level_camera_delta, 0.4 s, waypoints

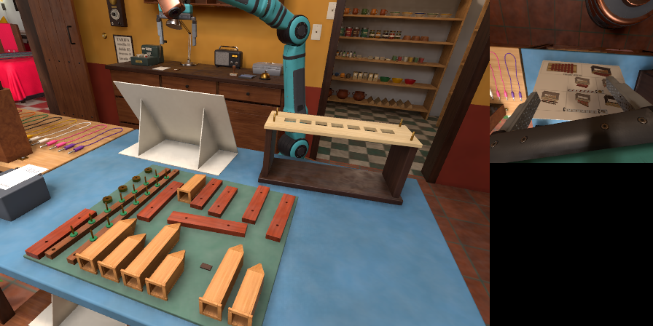R -246 75 1092, 0 100 0, 100 0 -3, 110. Base. Camera 1248, 2 47 88, 100 -4 0

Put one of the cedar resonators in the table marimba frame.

R497502499500500500500 B534427500
